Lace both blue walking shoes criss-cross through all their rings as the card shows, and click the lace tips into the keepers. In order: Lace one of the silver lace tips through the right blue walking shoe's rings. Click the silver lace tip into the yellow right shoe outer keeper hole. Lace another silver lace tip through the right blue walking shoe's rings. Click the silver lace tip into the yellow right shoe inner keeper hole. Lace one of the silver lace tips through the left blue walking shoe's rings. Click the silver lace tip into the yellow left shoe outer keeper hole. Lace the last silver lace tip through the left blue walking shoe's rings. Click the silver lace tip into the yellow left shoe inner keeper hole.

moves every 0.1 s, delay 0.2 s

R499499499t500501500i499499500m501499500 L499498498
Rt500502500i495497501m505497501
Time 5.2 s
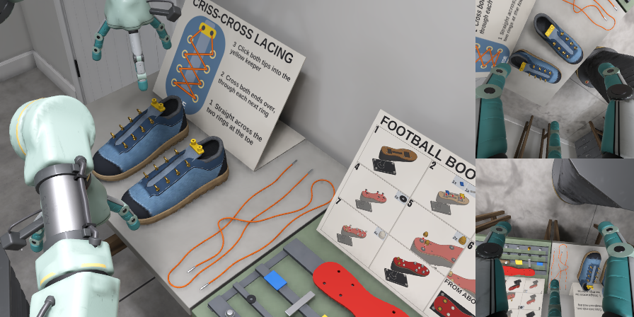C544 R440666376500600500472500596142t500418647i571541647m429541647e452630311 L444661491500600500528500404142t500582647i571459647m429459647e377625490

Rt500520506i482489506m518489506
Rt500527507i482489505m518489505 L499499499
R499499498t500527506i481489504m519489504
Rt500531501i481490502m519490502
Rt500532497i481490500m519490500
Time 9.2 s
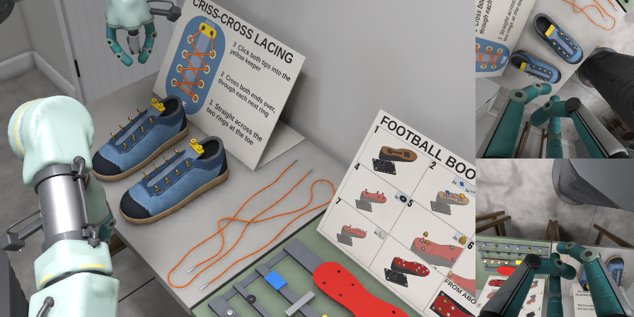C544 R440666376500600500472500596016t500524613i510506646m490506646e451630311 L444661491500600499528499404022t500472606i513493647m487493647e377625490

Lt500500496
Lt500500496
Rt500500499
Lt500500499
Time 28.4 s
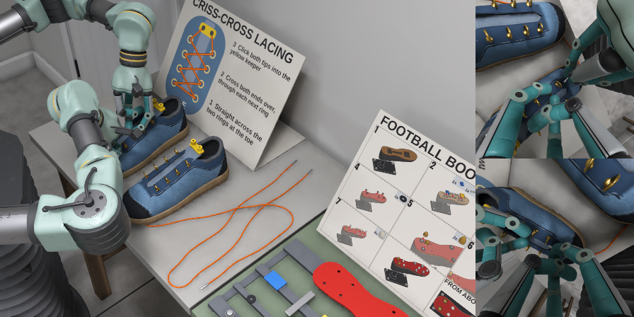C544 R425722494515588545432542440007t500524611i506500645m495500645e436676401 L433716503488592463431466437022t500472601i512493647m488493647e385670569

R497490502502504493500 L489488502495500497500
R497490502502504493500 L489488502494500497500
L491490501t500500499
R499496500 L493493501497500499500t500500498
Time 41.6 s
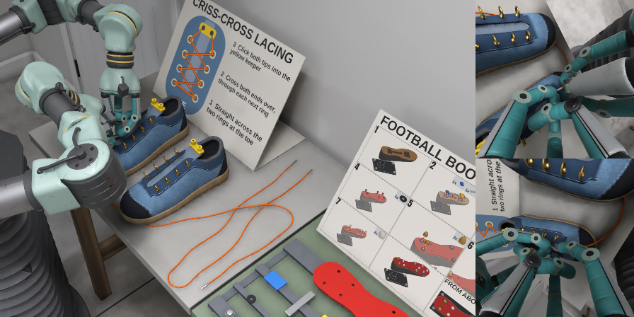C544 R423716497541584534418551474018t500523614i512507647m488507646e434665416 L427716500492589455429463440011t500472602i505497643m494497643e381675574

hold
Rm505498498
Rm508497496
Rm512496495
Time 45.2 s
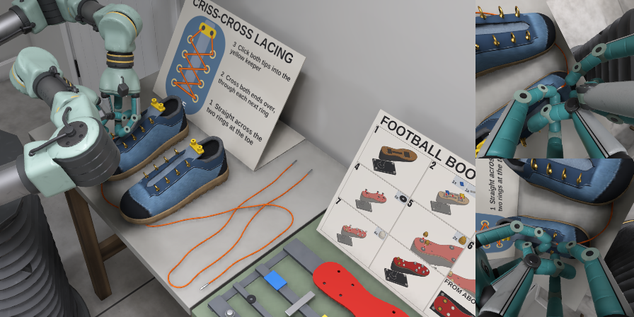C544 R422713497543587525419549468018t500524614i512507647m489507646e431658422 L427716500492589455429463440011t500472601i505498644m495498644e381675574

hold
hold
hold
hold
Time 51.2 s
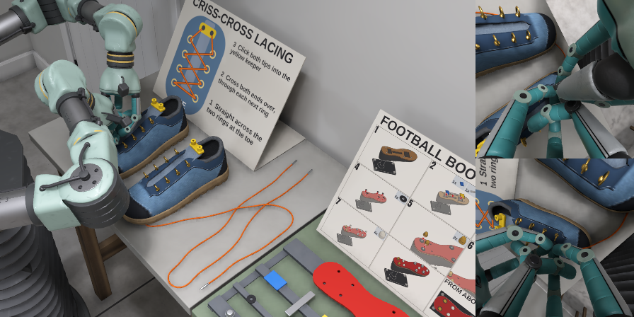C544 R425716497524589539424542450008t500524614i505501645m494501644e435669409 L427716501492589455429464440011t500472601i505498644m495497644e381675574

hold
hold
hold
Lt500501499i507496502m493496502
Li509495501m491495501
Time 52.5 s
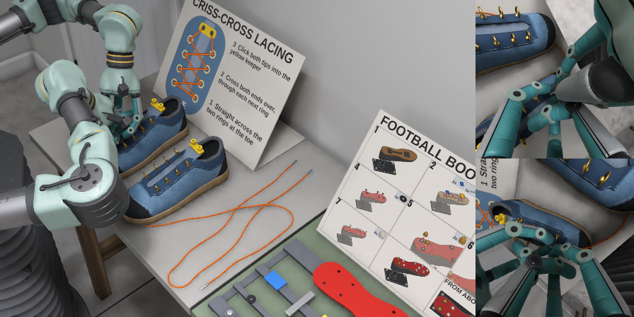C544 R425716497525589539424543450007t500524614i505501644m495501644e435669409 L427716500492589455429463440023t500472601i514493646m487492646e381675574

Li499500500
hold
hold
Lt500500499
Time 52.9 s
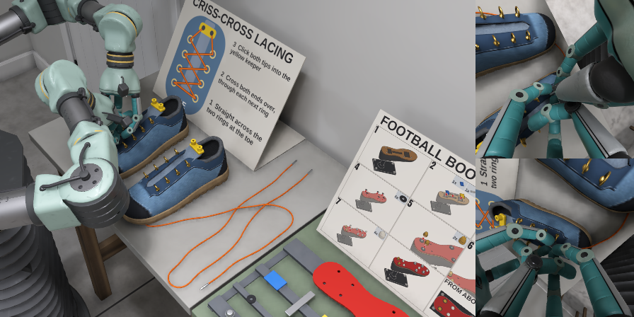C544 R425716497525589539424543450007t500524614i505501644m495501644e435669409 L427716500492589455429463440021t500471602i512494647m488493646e381675574

R498500498501498501500 L500497500
R497503496502494501500 L503494502501500500500t500501500
R496507493504490502500 L508493504503500501500t500500501
R497511491505487502500 L514496506507500503500
R499513490504488502500 L515499505508500504500
R502511492 L512502503507500504500
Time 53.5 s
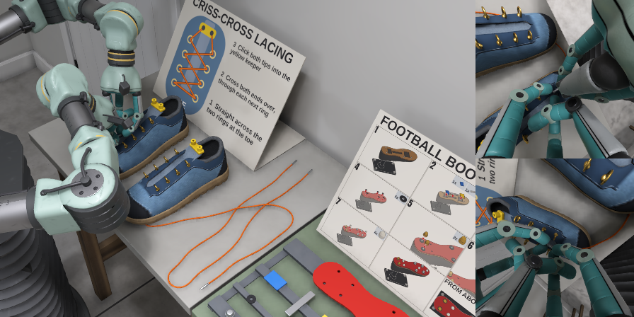C544 R424717497522588541427543447007t500524614i505501644m495501644e436672407 L428715501492589456429464439021t500472602i512494647m488493646e382674573

R503507495501496501500 Lt500501498
L502500501
hold
R500499499
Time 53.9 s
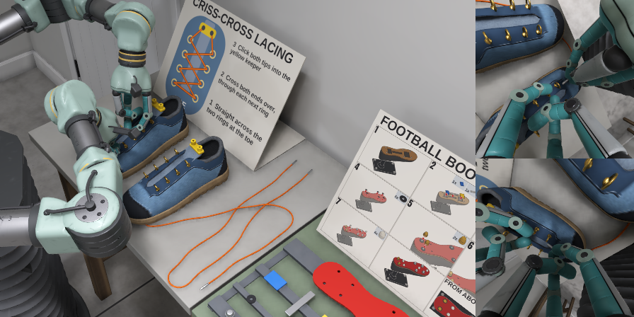C544 R425721494515587547432543441007t500524614i505501644m495501644e437678401 L433716503488592463431465437021t500472602i512494647m488493646e385670569

L499499499
Lt500499501
L499499499501500500500
R500501500501501502500 L500499499503499503500t500499502
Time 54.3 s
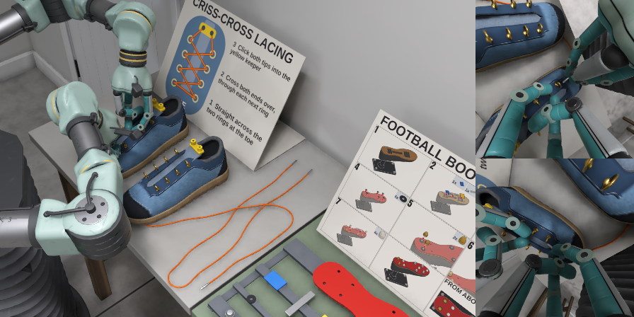C544 R425722494515587547432543441007t500524614i505501644m495501644e437678400 L433716503488592463431466436021t500472600i512494647m488493646e386670569

R500503501502502503500 L500500499507499506500t500500501
R502505501504503504500 L502501498511498510500
R502506502507504504500 L502502497514498512500t500501498
R502506502510504498500 L502501497513498512500
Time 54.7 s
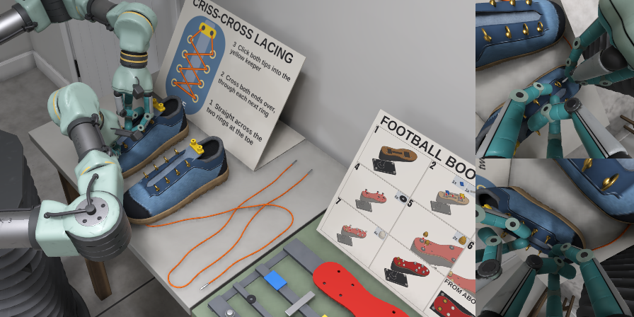C544 R425722494514587547431542442007t500524614i505501644m495501644e437679400 L433716503485593466432466435021t500471603i512494647m488493646e387669567

R501505502513503492500 L501500498510498509500
R502503503515502487500 L500499499506499505500
R502502503516501485500t500500499i496500497m505500497
R501500503515501486500i494500495m508500495 Lt500500501
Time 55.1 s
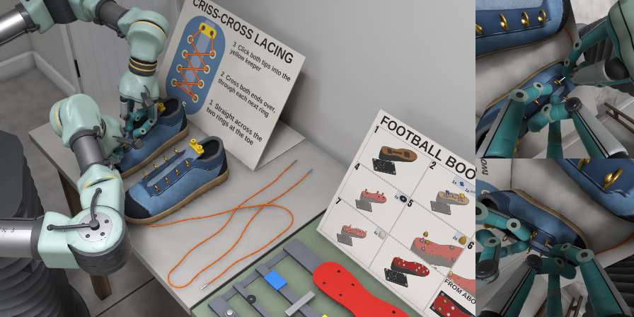C544 R426724495515583553428546448007t500524614i505501644m495501644e437685397 L433717503475594478437467429021t500472601i512494647m488493646e392664558

R500499502512501488500t500500501i492501495m510500494
R499499502508500492500t500499500i489499493m512499493 Lt500499502
R499498501504500496500t500500497i486497491m514497491
Ri484495490m516495490 L499499500
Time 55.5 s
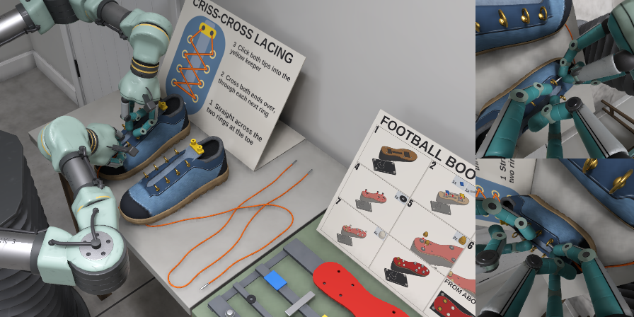C544 R427725496529568567437566459008t500524614i506503644m495503644e436693393 L433717503472594481439468428021t500472601i512494647m488493646e393663556

Lt500500498
hold
Lt500501498
hold
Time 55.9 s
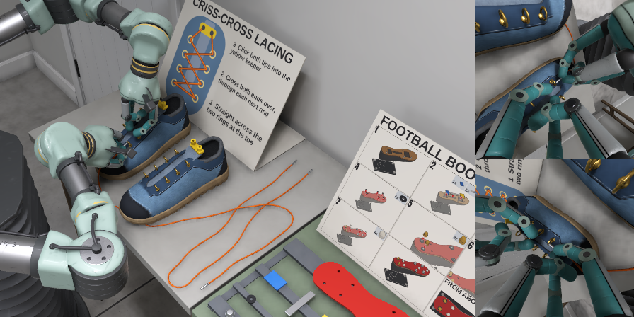C544 R427725497531565569440570462008t500524611i506503644m496503644e436694392 L434717503472594481439468428021t500471602i512494647m488493646e393663556

Lt500500501
R499500500 L498500500
hold
Lt500500501
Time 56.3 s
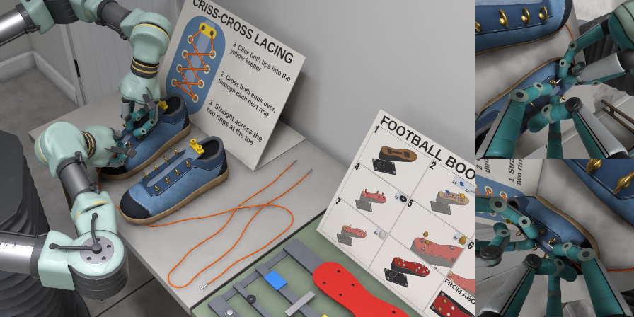C544 R427724497531565569440570462007t500524611i506501644m496501644e436694392 L434717503472594481439468428021t500472600i512494647m488493646e393663556

L499499500
hold
Lt500500498
hold
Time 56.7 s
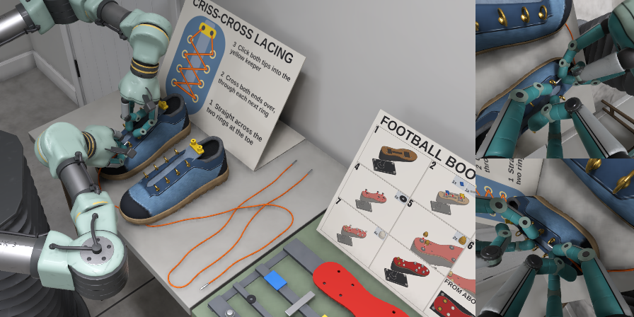C544 R427725497531565569440570462007t500524611i506501644m496501643e436694392 L433717503472594481439468428021t500472602i512494647m488493646e393663557

R500499500499499500500 L498498500
R499497500497499500500 L498496501498500498500
R500494501494497501500 L496494502495500495500t500500501
R499491501489496502500 L495491503491500492500
R499489501485494503500 L493489504487500490500t500500502
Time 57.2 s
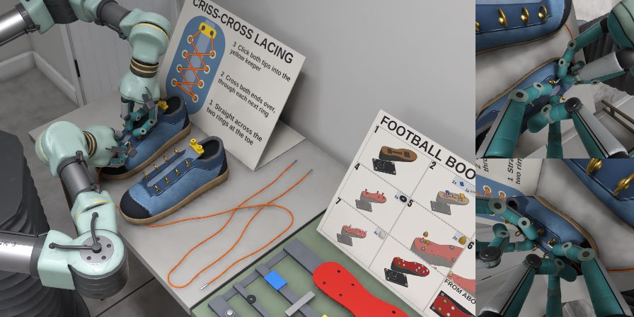C544 R427725497531566569440570461007t500524611i506501644m496501643e436694392 L433717503473594481439468428021t500472600i512494647m488493646e393663557

R498487500482493503500 L492487505485499488500
R498487500482492503500 L492487505485499488500
R498487500482492503500 L493488505487499488500
R498488500485493503500e498468517 L495491503490500491500t500500498
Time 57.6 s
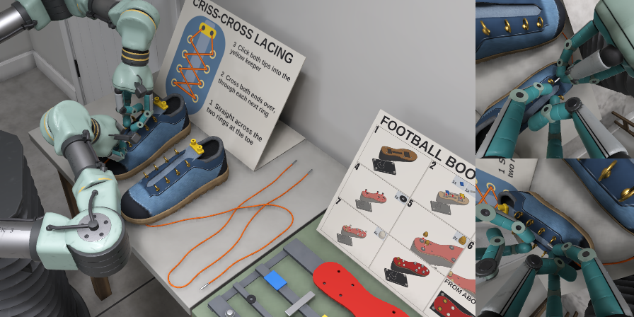C544 R427722497524578558441559445007t500524611i506501644m496501643e437684396 L432714504484593467435465433021t500472602i512494647m488493646e387666566

R498490500488495503500 L496494502493500494500
R499493499493497502500
hold
hold
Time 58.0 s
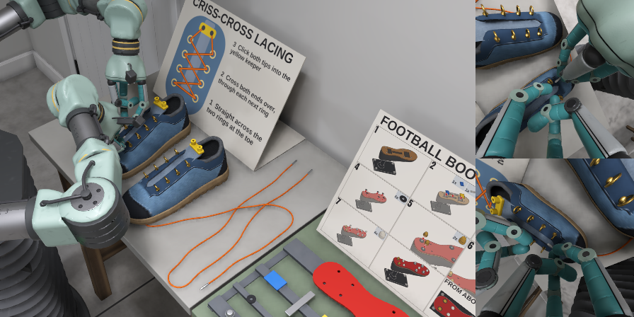C544 R427719497517587546444547432007t500524611i506501644m496501643e436673402 L431711506493590456432464436021t500472601i512494647m488493646e381670574

Lt500500501
Lt500500502
hold
L499499498
L498501495498500503500
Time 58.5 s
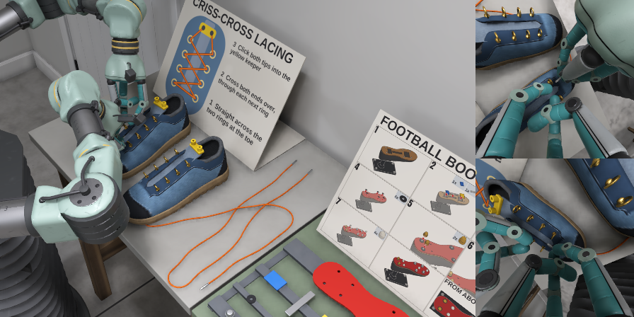C544 R427718496516588545444545431007t500524611i506501644m496501643e436671403 L431711506494589456431464437021t500472601i512494647m488493646e380671574

R499499499 L497504492497499506500t500500498
L495507489496499509500
L494510487495499510500
L495511488496499508500
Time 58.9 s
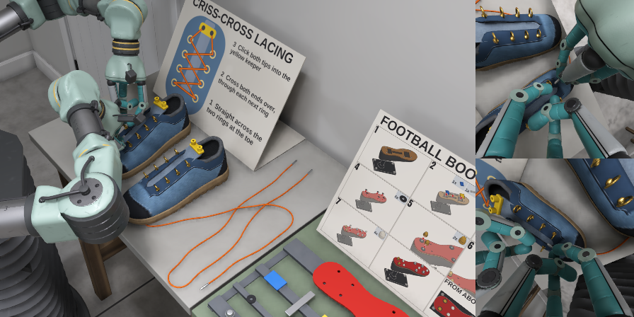C544 R427718496516588545444546431007t500524611i506501644m496501643e436671403 L430712505491589454433461437021t500472602i512494647m488493646e381672574

L496511490
L498508494499500502500t500500501
L499506496t500500502
hold
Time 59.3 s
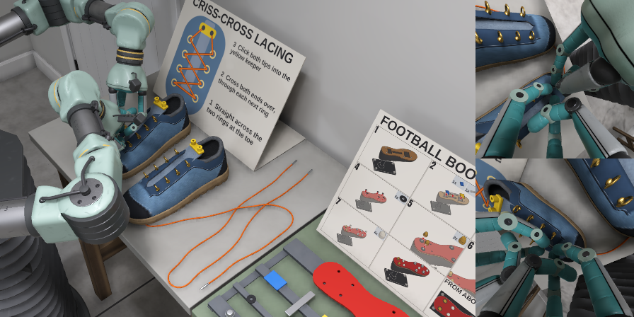C544 R427718496516588545444546431007t500524611i506501644m496501643e436671403 L429715501484585450438452438021t500472600i512494647m488493646e383675572

hold
hold
L499499499t500500498
hold
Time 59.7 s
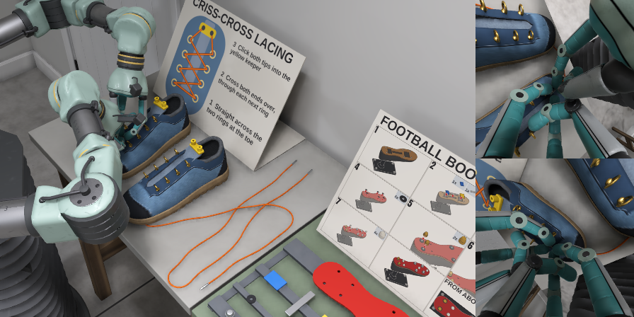C544 R427718496516588545444546431007t500524611i506501644m496501643e436671403 L429717500483585450438451439021t500472602i512494647m488493646e383677572

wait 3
L499498498t500500501
Lt500500502
hold
hold
Li491505496m508505497
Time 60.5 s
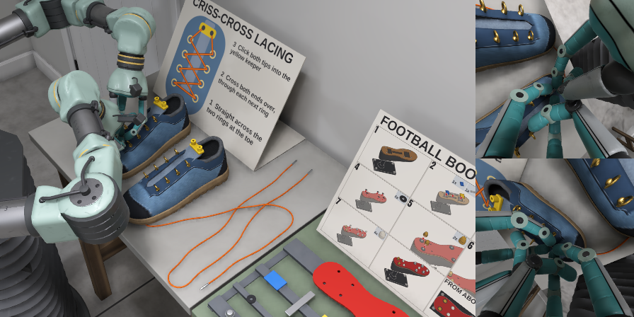C544 R427718496516588545444546431007t500524611i506501644m496501643e436671403 L429717500483585450438451439021t500472602i512494647m488493646e383677572

Lt500500498m510506496
hold
hold
hold
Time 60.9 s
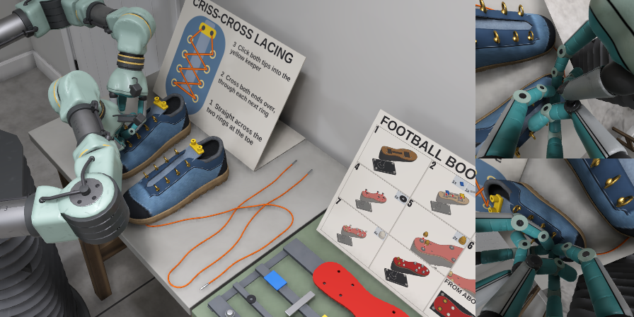C544 R427718496516588545444546431007t500524611i506501644m496501643e436671403 L429717500483585450438451439013t500472601i506497644m493497645e384677572

hold
Lt500500501
Lt500500502
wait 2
Li505496502m495496502
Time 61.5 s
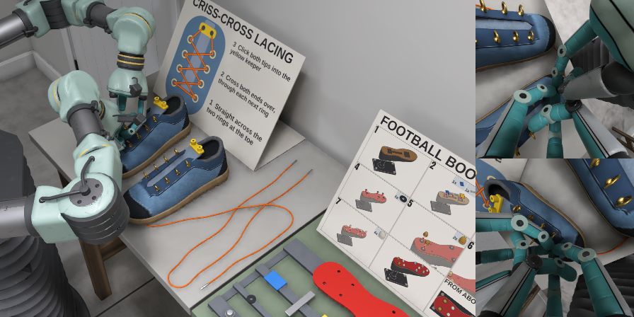C544 R427718496516588545444546431007t500524611i506501644m496501643e436671403 L429717500483585450438451439013t500472602i506497644m493497645e384677572

Lt500500498
hold
hold
hold
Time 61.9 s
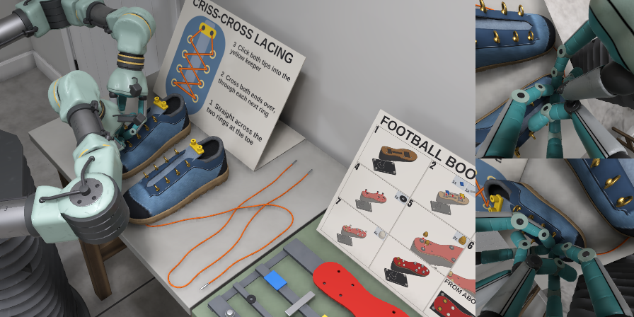C544 R427718496516588545444546431007t500524611i506501644m496501643e436671403 L429717500483585450438451439018t500472601i510494646m490494646e384677572

hold
Lt500500501
hold
Lt500500502
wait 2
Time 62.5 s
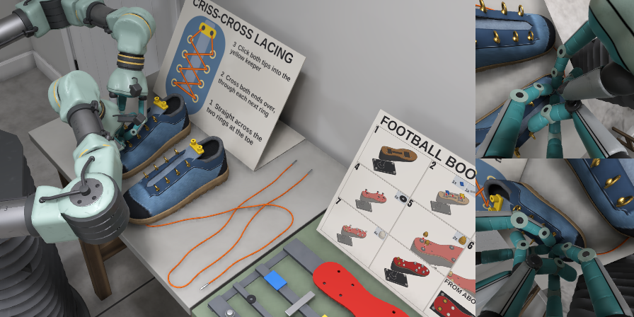C544 R427718496516588545444546431007t500524611i506501644m496501643e436671403 L429717500483585450438451439020t500472601i511493646m489493647e384677572

Lt500500498
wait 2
L499499499
L499500499
Lt500500501
hold
Lt500500502
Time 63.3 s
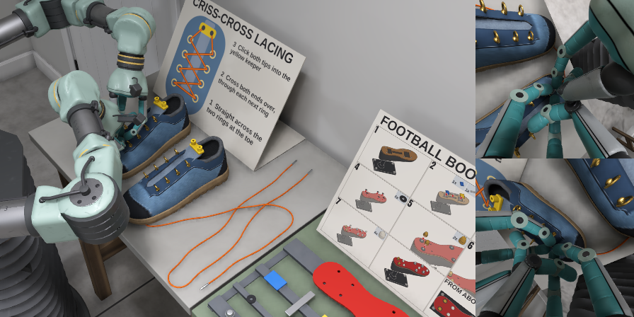C544 R427718496516588545444546431007t500524611i506501644m496501643e436671403 L429717500483585450438451439020t500472600i511493646m489493647e384677572

hold
hold
Lt500500498
Li491505496m509505496
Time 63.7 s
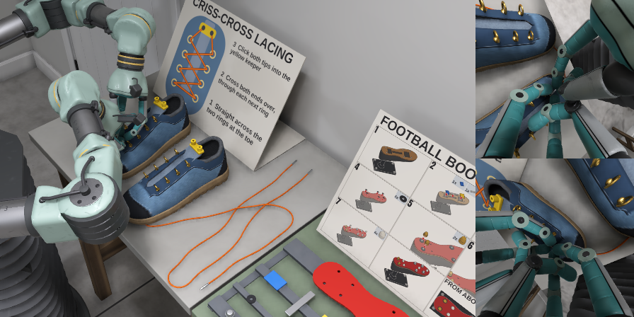C544 R427718496516588545444546431007t500524611i506501644m496501643e436671403 L429717500483585450438451439020t500472602i511493646m489493647e384677572

hold
hold
Li496503498m508505496
Lt500500501i493504497m512506494
Li490505496m513506493
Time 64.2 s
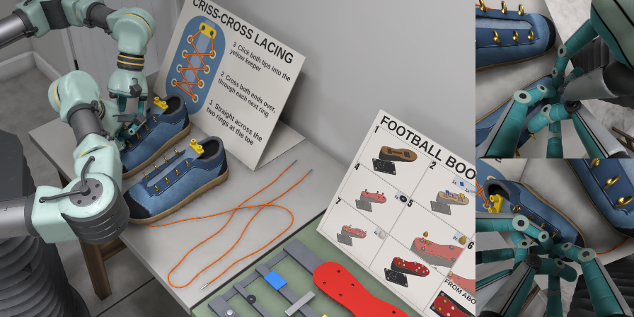C544 R427718496516588545444546431007t500524611i506501644m496501643e436671403 L429717500483585450438451439012t500472600i506497644m494497645e384677572

Rt500500502i493500498m504500499 Lt500500502i488506494m507503496
Rt500500499i490500497m506500498 Li486505492m509502495
Ri487500496m508500497 Li484505489m511502493
Rt500500499i485499494m510499495 Lt500500498i485504490m514501492
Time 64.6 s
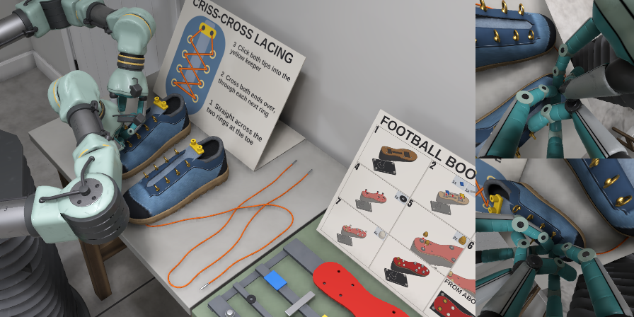C544 R427718496516588545444545431007t500524611i506502644m495501644e436671403 L429717500483585450438452439010t500472602i505499645m494499645e383677572

Ri484498491m513499492 Lm516501491
Ri484497490m515498491 Lt500501498i486503491m519501489
Li487503491m520500489
hold
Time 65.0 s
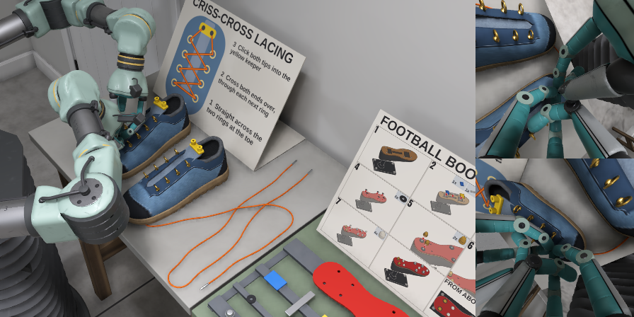C544 R427718496516588545444546431007t500524610i504502645m494502645e436671403 L429717500483585450438451439011t500472600i504498645m493498645e383677572

Rt500500502i508504501m492504501
Rt500500503i509505501m491505501
Rt500500502i509505501m492505501
Rt500500499i511507503m494504502
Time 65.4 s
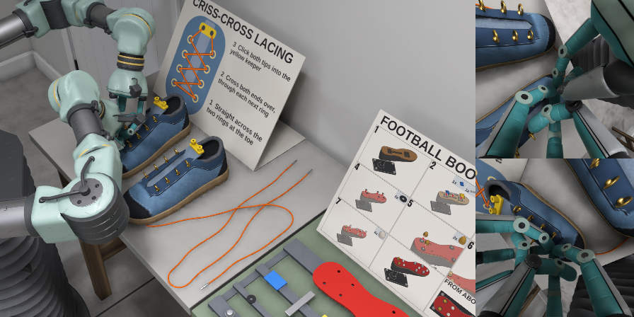C544 R427718496517588545444546431008t500524611i504502644m494502644e436671403 L428717500483585450438451439011t500472600i504497645m494497645e384677572

Rt500500497i503502501m499501501
Rt500500498i499500501m501500501
Rm503499500
Ri497498500
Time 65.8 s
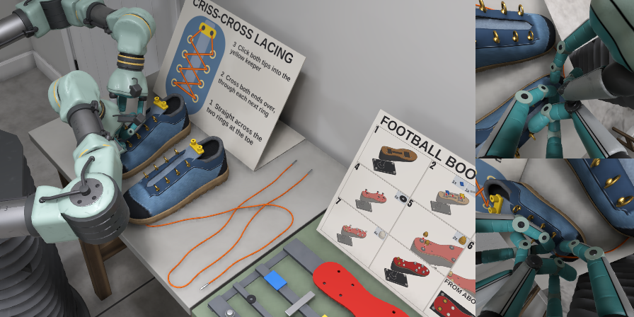C544 R427718496516588545444546431023t500524611i515509647m486507646e436671403 L429717500483585450438451439010t500473600i505498645m496496645e384677572

Rt500500501
Rt500500502
hold
Rt500500502
Rt500499502
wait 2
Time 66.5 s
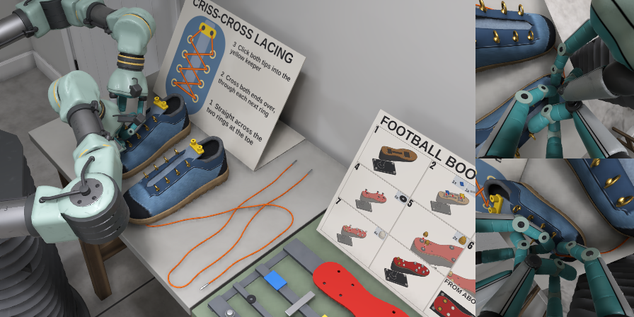C544 R427718496516588545444546431018t500524612i512507647m488506646e436671403 L429717500483585450438451439010t500472600i505498645m496496645e384677572

R499498499
R498494497
R497490495500500499500 L499499499501500499500
R496486492502502496500 L500498500503500495500
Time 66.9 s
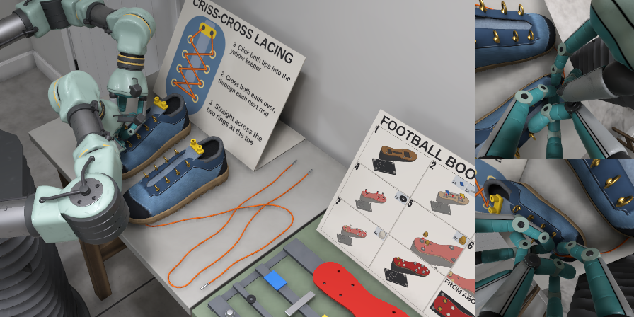C544 R427718496516588545444546431018t500523614i511507647m488506646e436671403 L429717500483585450438451439010t500473600i505498645m496496645e384677572

R495485491505504492500 L500497502504500491500
R495486491507505489500 L500496502505500489500
R495489493507505488500 L500496502504501490500
R496492495505504491500
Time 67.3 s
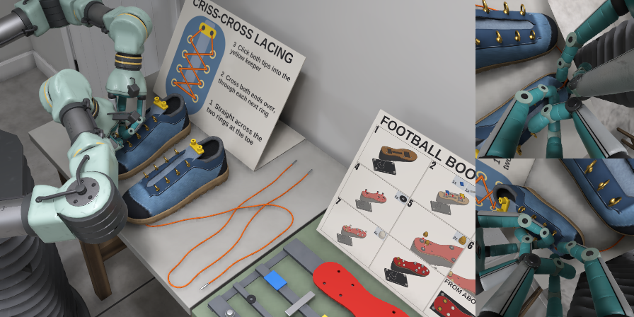C544 R426714494522586547445551434018t500524614i511507647m488506646e436669401 L429717500488587453435457437010t500472600i505498645m496496645e383676572

hold
L500499500501500499500
hold
hold
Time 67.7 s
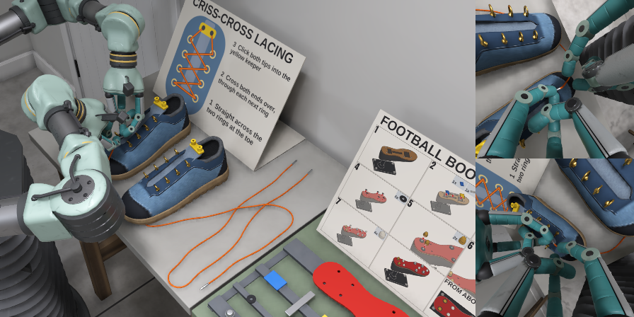C544 R425712493532580550447559439017t500523614i511507647m488506646e435666400 L429717501494589455432463437010t500473600i505498645m496496645e381675574

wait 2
R499499500499502501500
R499499502498504501500
R498498504495509502500
R497496506493512503500
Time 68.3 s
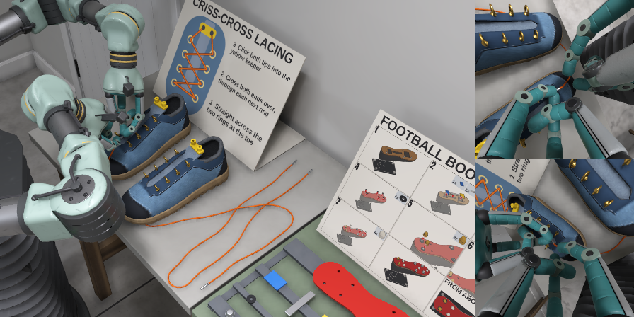C544 R425712493532581550447559439018t500523614i511507647m488506646e435666400 L429717501494589456432464436010t500472600i505498645m496496645e381675574

R496495507492515504500
R496495508491516504500
R497496506493513503500
R498497504495510502500
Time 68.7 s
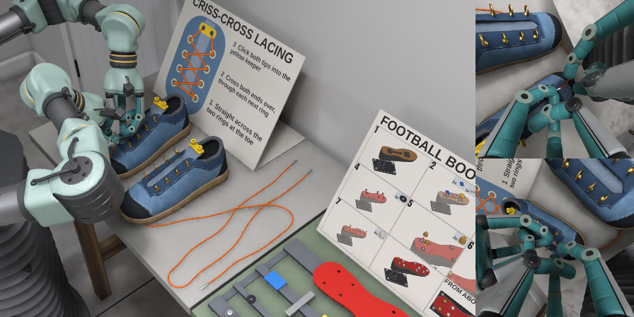C544 R425712495535585540438553442018t500524614i511507647m488506646e434662408 L429717501494589456432464436010t500473600i505498645m496496645e381675574

R499498501497505501500
hold
R499499499
hold
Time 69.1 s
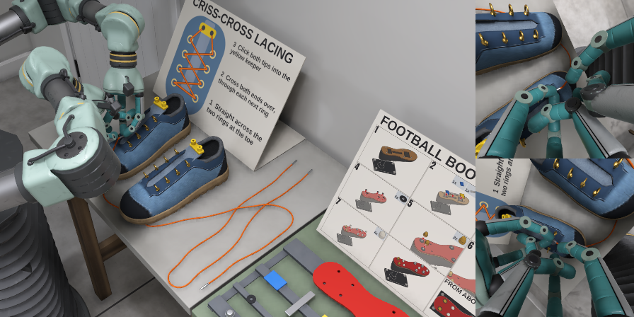C544 R424711496537588530430547447018t500523614i511507647m488506646e432657415 L429717501494589456432464436010t500473600i505498645m496496645e381675574

hold
hold
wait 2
R499498498
hold
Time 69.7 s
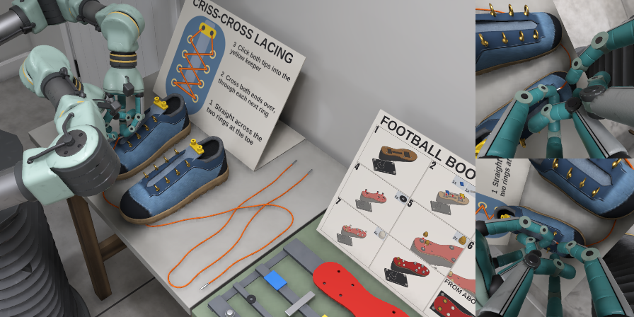C544 R424711496537588529429547447018t500523614i511507647m488506646e432657416 L429717501494589456432464436010t500473600i505498645m496496645e381675574

hold
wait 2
R501501500502500501500
R504504500504500503500
R507508501507499506500
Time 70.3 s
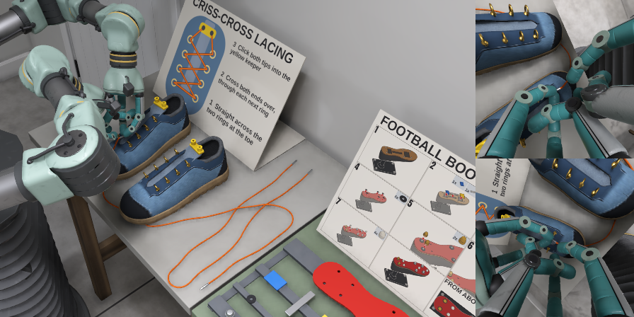C544 R424711496537588529429547447018t500524614i511507647m488506646e432657416 L429717501494589456432464436010t500472600i505498645m496496645e381675574

R509511501509499508500
R508511502508499507500
R505510502
R502507502503500502500
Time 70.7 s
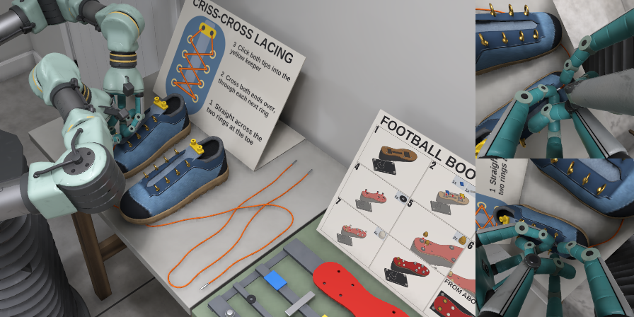C544 R426714497530588536426546450018t500524614i511507647m488506646e434663412 L429717501494589456432464436010t500473600i505498645m496496645e381675574

R500504501
hold
R499500499
hold
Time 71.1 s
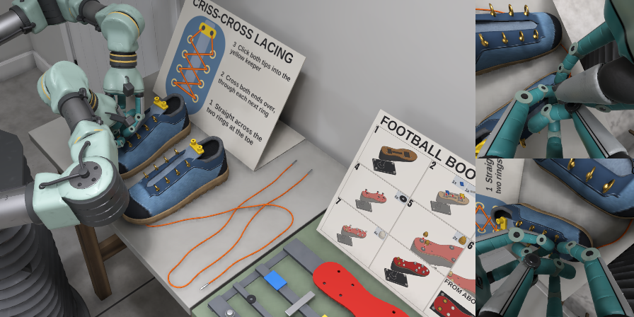C544 R428716498528588539425545452018t500523614i511507647m488506646e435668409 L429717501494589456432464436010t500473600i505498645m496496645e381675574

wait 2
Ri491495496m510495496
hold
Rm508496497
hold
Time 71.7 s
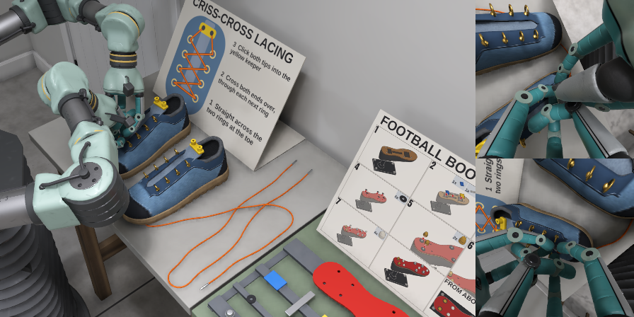C544 R428717498528588539425545452015t500524614i510506646m490505646e435669409 L429717501494589456432464436010t500473600i505498645m496496645e381675574

hold
hold
hold
Rt500501497
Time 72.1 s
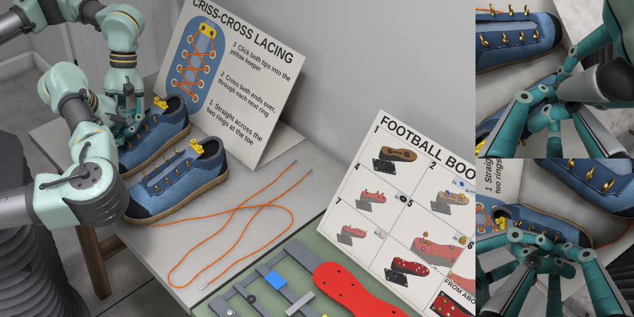C544 R427717498528588539425545452009t500523614i507502644m494502644e435669409 L430717501494589456432464436010t500473600i506498645m496496645e381675574

hold
Rt500500497
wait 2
Rt500500501
hold
Rt500500502i505504502m494504502
